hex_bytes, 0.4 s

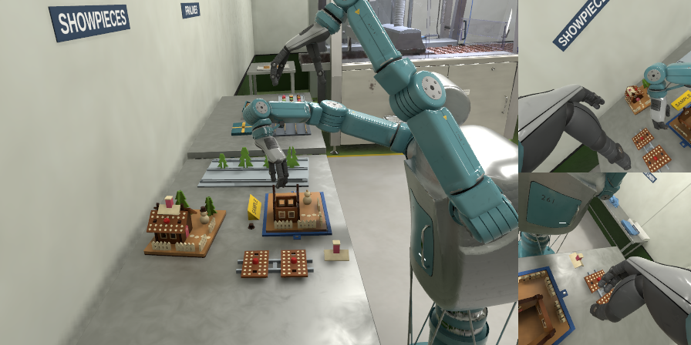R 25 512 1137, -1 100 3, 38 3 -92, 34, tips 15 22 124, 24 71 126, 6 71 125. L 89 187 1027, -6 100 0, 100 6 -5, 96, tips 15 12 123, 21 -106 124, 4 -106 125. Base. Camera 711, -2 39 92, 100 6 0

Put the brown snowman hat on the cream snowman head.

7E47D583E7FF802864B8B80582A7F98007D97FA8017EF7FB800800800800800800000800800800800800800800800800800800800
